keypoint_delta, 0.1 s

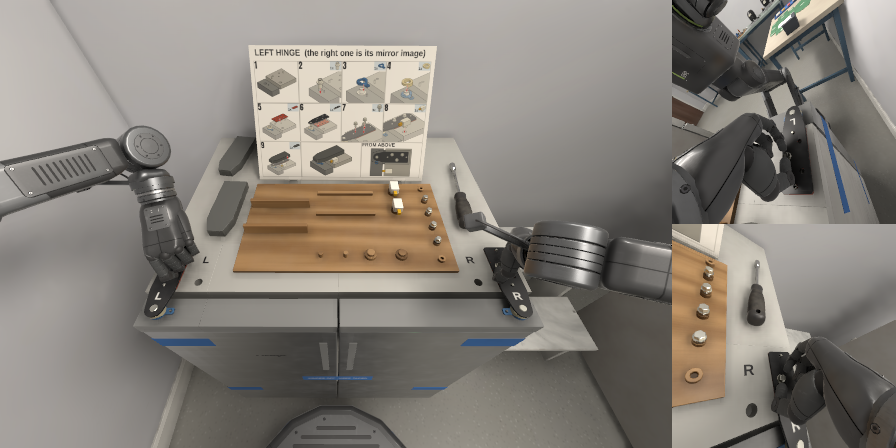R 322 459 281, 2 100 2, 58 -3 82, 9, tips 18 30 106, 18 64 108, 7 43 72, -10 40 65, -22 39 58. L -306 458 281, 1 100 -5, -33 5 94, 3, tips 17 -33 106, 20 -57 108, 6 -45 64, -9 -43 56, -22 -42 51. Base. Head 0 43. Camera 465, 0 76 65, 100 0 0

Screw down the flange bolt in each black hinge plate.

R502499499507501494482501513t500500500i500500500m500501502r500500501l501500501 L498499500492501500517500506t500502500i499495500m500501506r500503505l500501504 B500500500
